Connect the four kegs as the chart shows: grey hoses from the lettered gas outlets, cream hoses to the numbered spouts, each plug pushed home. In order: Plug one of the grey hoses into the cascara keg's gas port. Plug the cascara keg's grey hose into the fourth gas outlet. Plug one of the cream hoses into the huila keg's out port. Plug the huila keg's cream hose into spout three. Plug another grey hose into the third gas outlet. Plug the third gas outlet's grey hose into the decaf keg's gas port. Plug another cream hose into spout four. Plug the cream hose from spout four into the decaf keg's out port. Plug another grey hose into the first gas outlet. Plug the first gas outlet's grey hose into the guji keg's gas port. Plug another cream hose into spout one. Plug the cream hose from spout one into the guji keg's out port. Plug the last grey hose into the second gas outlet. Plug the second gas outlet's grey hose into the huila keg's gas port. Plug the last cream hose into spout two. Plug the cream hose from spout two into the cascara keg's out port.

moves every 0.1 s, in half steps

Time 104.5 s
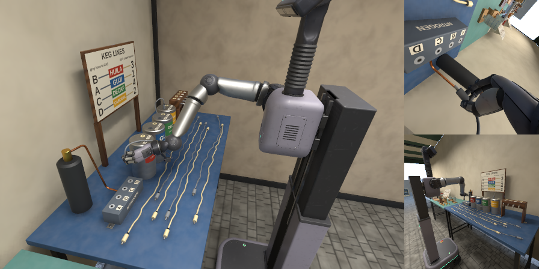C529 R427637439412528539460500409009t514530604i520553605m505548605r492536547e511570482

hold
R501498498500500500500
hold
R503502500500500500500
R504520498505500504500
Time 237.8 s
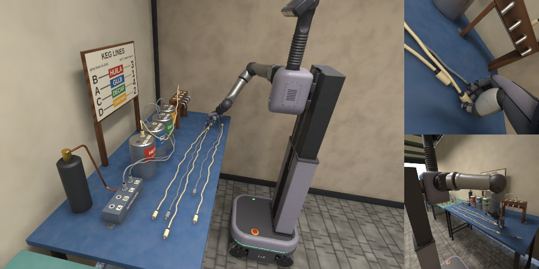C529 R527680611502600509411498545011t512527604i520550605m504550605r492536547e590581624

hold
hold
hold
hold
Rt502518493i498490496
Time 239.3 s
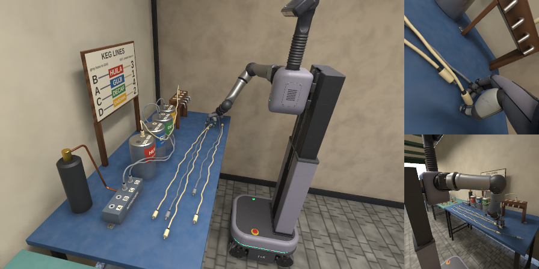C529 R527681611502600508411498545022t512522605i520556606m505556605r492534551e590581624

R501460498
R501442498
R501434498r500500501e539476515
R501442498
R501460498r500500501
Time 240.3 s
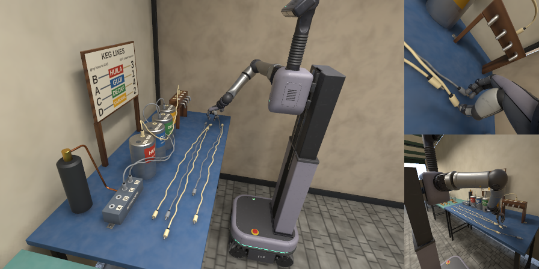C529 R527669611502600508411498545022t512522605i520556606m505556605r492534556e597576626

R500490500500480503500
R500480500501462506500t500501500
R502472501501444508500
R503464500503428510500
R504460501501420511500
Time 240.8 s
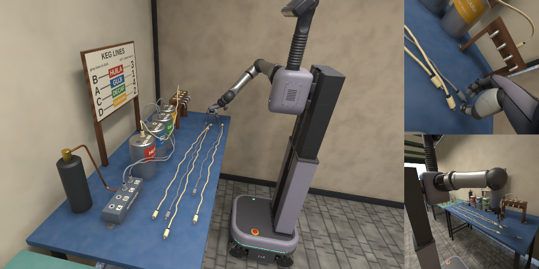C529 R527666611497600509402495521020t512523605i520555606m505555605r492534556e604575628

R503458500501416511500
R501460498500414513500
R498458499500414513500
R496456505502416514500e428388475
R497452510503418515500e402380460
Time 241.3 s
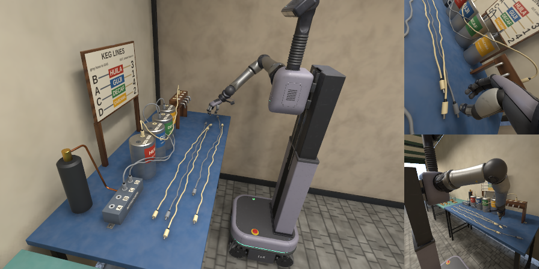C529 R527659610485599504407488465020t512523605i520555606m505555605r492534556e606566627

R500450513503418515500
R503450510502416514500
R504454505501412511500
R503456502501412508500
R503458500501410508500
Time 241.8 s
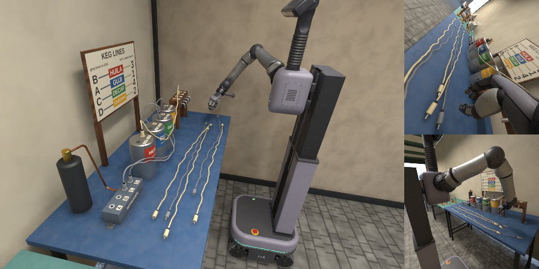C529 R527650612476597495442482421020t512523605i520555606m505555605r492534556e590552620

R499456489504412505500e440494469
R497452475505412504500e436490461
R489446451510414497500
R483442427513414493500
R477440409517414488500
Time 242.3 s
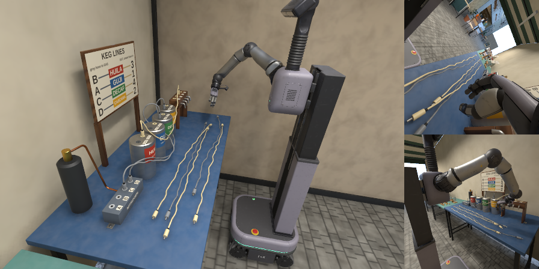C529 R526641607480597486496485401020t512523605i520555606m505555605r492534556e578549612

R475438398518414486500
R475436395519414485500
R474436392519416485500
R476436391519416485500
R474436389519416485500e442478382
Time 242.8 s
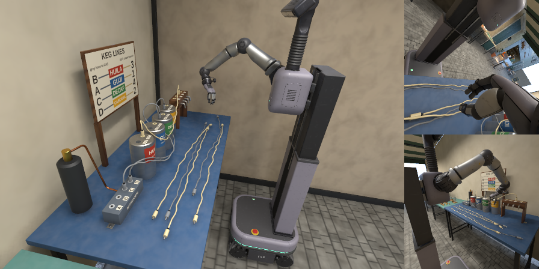C529 R520629588496600492549495413020t512523605i520555606m505555605r492534556e564542595

R476438391519418485500e447486381
R476442396518422486500e456492383
R481452413516434489500
R488462433512450491500
R494476458506468495500
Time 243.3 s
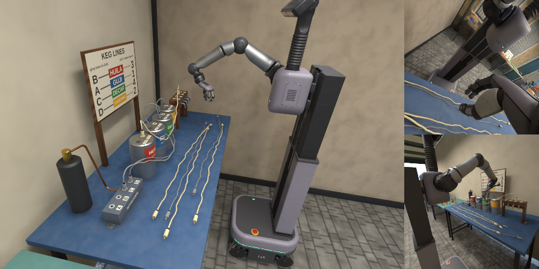C529 R516618570506600504584497446020t512523605i520555606m505555605r492534556e555540574

R497486478
R500494490
hold
hold
hold
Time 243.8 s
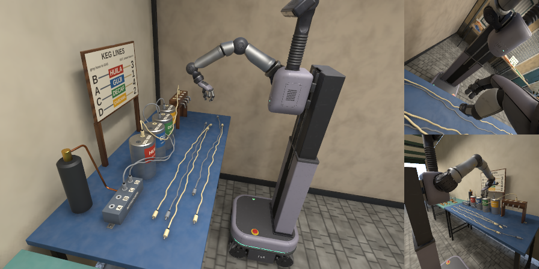C529 R515617568507600506588496452020t512523605i520555606m505555605r492534556e555540571

B500494500
B500481499
B500465499
R504500511500500500500 B500452498
B500443498
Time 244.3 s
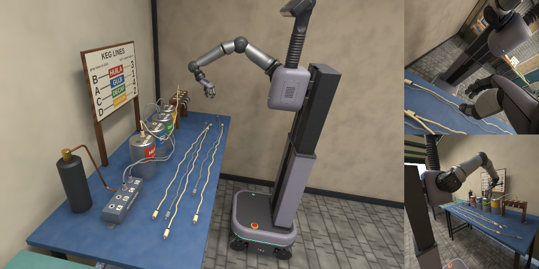C529 R518617583507600506588496452020t512523605i520555606m505555605r492534556e557540584

B500440497
B500443498
R501498496 B500450498
B500462499
B500477499
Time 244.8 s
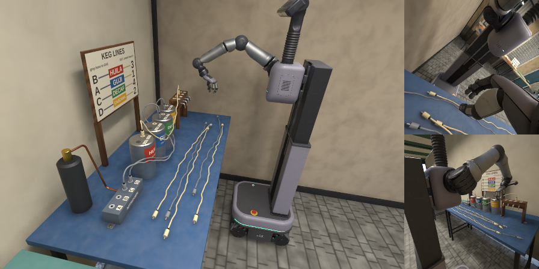C529 R524617610507600506587496451020t512523605i520555606m505555605r492534556e563540611

hold
hold
hold
hold
hold
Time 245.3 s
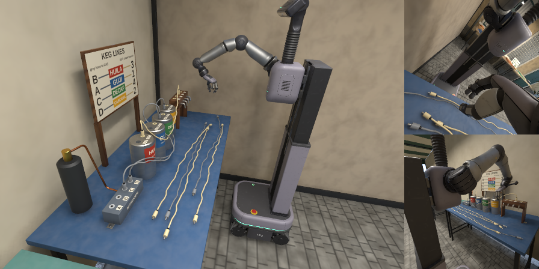C529 R524617609507600506587496451020t512523605i520555606m505555605r492534556e563540613

hold
hold
hold
R502512497504494501500
R504532498510486503500
